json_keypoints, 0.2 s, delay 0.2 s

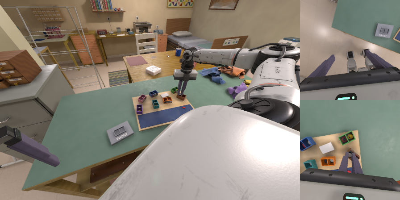R 329 -610 53, -1 0 -100, -77 -64 0, 14. L 350 106 225, 0 0 -100, 0 -100 0, 128. Base. Head -48 43. Camera 125 -62 497, 48 -54 -68, -75 -66 0
{"right": {"points": [329.9, -610.3, 172.5, 342.2, -599.4, 52.5, 316.1, -620.9, 52.6]}, "left": {"points": [350.0, 106.2, 345.0, 350.0, 32.1, 225.1, 349.9, 180.1, 225.0]}, "base": [0.0, 0.0, 0.000], "head": [-0.844, 0.754]}

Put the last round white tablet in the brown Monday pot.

{"right": {"points": [329.2, -610.3, 172.5, 346.4, -595.7, 52.4, 311.1, -624.8, 52.6]}, "left": {"points": [350.1, 106.1, 344.7, 350.1, 32.1, 224.8, 350.0, 180.1, 224.7]}, "head": [-0.843, 0.754]}
